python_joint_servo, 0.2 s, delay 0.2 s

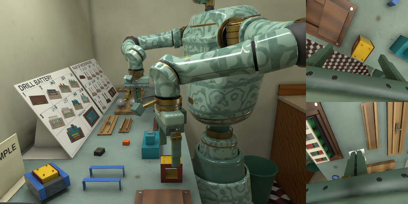R joints 92 19 -97 110 117 -108 51, 393 -50 912, -1 -10 -100, 97 -25 2, 3. L joints 90 83 -97 119 109 -92 65, 379 400 901, 0 0 -100, 0 -100 0, 110. Torso joints 311. Base. Camera 528 912 1198, -20 -94 -29, -97 22 -3
right.servo_j([1.610, 0.334, -1.689, 1.920, 2.042, -1.891, 0.884])
right.gripper.move(0.003)
left.servo_j([1.570, 1.440, -1.694, 2.078, 1.903, -1.613, 1.137])
left.gripper.move(0.110)
torso.move(0.311)
base.move(0.000, 0.000, 0.000)

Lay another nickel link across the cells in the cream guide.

right.servo_j([1.696, 0.023, -1.810, 1.901, 2.246, -1.921, 1.189])
right.gripper.move(0.000)
left.servo_j([1.567, 1.439, -1.696, 2.077, 1.900, -1.608, 1.135])
torso.move(0.312)
